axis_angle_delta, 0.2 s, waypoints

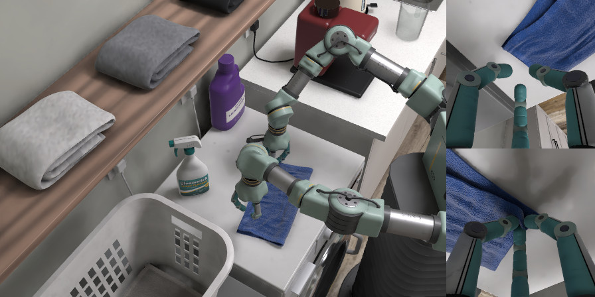R 525 -304 878, 2 5 -100, -34 -94 -5, 7, tips 0 -12 146, 12 7 146, -9 3 146. L 624 -45 973, 2 -1 -100, -65 -76 -1, 26, tips 0 21 146, 18 -11 146, -18 -11 147. Camera 677 857 2325, 1 -65 -76, -100 2 -4

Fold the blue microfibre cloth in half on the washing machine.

right position: 0.0 0.0 0.0; rotation: -0.12 -0.98 0.14 0.3; gripper: 3.3; thumb: 0.0 -1.2 0.1; index: 0.9 0.4 0.0; middle: -1.2 0.9 0.1
left position: 0.1 0.0 0.0; rotation: -0.36 -0.90 0.26 0.2; gripper: 2.8; thumb: 0.0 0.1 0.0; index: 0.1 -0.1 0.1; middle: 0.0 0.0 0.0
